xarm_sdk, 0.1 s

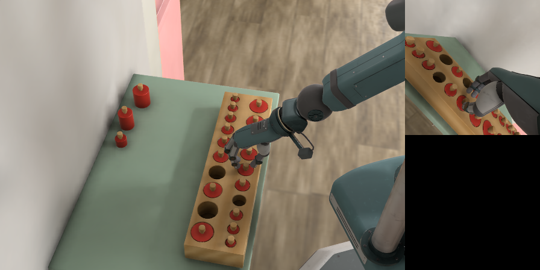R 211 384 87, 7 8 -99, 36 93 9, 22, tips 15 28 124, 24 65 126, 6 65 125. Base. Camera -516 673 1062, 64 -17 -75, -27 -96 -2
arm.set_servo_cartesian([210.8, 383.9, 87.4, 174.6, 1.9, 158.8])
arm.set_gripper_position(194)
arm.move_thumb(14.8, 28.4, 124.5)
arm.move_index(23.8, 65.1, 125.5)
arm.move_middle(6.2, 65.5, 125.3)
base.move(0.0, 0.0, 0.0)

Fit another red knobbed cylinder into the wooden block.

arm.set_servo_cartesian([223.8, 399.6, 112.3, 174.6, 1.9, 158.0])
arm.set_gripper_position(195)
arm.move_index(23.9, 65.6, 125.5)
arm.move_middle(6.2, 66.2, 125.2)
base.move(-0.2, 0.0, 0.0)
